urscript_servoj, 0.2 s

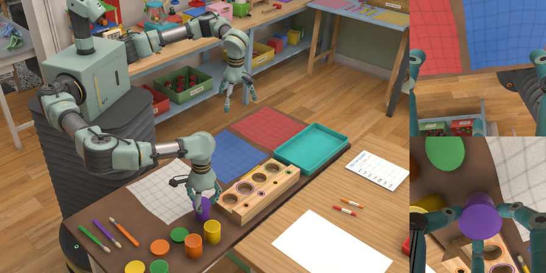R joints 92 35 -98 80 -118 101 92, 580 -227 74, 0 0 -100, -19 98 0, 51, tips 0 -31 146, 31 19 146, -29 17 146. L joints 105 41 -94 94 -117 116 -76, 520 232 202, 0 0 -100, 0 -100 0, 142, tips 0 82 147, 71 -41 147, -71 -41 147. Torso joints 260. Base. Camera 962 -1068 1009, -33 74 -59, 92 40 -1
servoj([1.6070, 0.6066, -1.7088, 1.3905, -2.0647, 1.7561, 1.6143]) # right
rq_move(163) # right
set_thumb([0.000, -0.031, 0.146]) # right
set_index([0.031, 0.019, 0.146]) # right
set_middle([-0.029, 0.017, 0.146]) # right
servoj([1.8397, 0.7211, -1.6475, 1.6447, -2.0436, 2.0320, -1.3246]) # left
rq_move(0) # left
set_thumb([0.000, 0.082, 0.147]) # left
set_index([0.071, -0.041, 0.147]) # left
set_middle([-0.071, -0.041, 0.147]) # left
set_torso([0.260])
set_base([0.000, 0.000, 0.0000])

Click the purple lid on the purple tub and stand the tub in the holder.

servoj([1.6315, 0.6086, -1.7098, 1.3942, -2.0578, 1.7784, 1.6042]) # right
rq_move(189) # right
set_thumb([0.000, -0.008, 0.137]) # right
set_index([0.000, 0.002, 0.131]) # right
set_middle([0.000, 0.001, 0.131]) # right
servoj([1.8395, 0.7215, -1.6473, 1.6456, -2.0436, 2.0319, -1.3240]) # left
set_base([0.000, 0.000, 0.0001])
